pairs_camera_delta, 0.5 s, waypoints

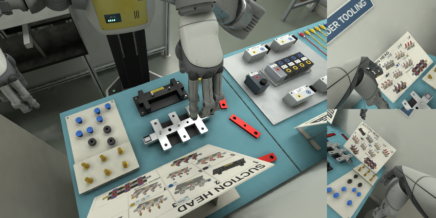R -367 -43 491, 0 51 86, 52 74 -44, 76, tips 11 5 134, 26 98 135, 6 98 135, -11 43 72. L 54 -42 393, 0 51 86, -25 -83 49, 104, tips 9 10 133, 25 -112 135, 7 -113 135, -11 -113 131. Base. Camera 642, 0 -51 -86

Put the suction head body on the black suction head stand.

R: position x=+187 y=+33 z=+59 rotation rx=-0.3 ry=-8.0 rz=-14.5 thumb thumb_x=+0 thumb_y=+0 thumb_z=+0 index index_x=+0 index_y=+0 index_z=+0 ring ring_x=+0 ring_y=+0 ring_z=+1 | L: position x=+0 y=+0 z=+0 rotation rx=+0.1 ry=+0.0 rz=+0.0 | base forward=+0 left=+0 turn_left=+0.0
